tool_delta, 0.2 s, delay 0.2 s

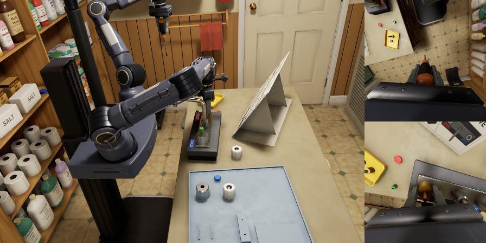R 44 762 1201, -1 100 0, 20 0 -98, 38. L -148 486 1564, 0 100 -1, -90 1 43, 29. Base. Camera 867, -6 57 82, 100 10 0

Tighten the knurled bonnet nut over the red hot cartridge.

R500500501500500611490 L500500500500500500471 B500500500
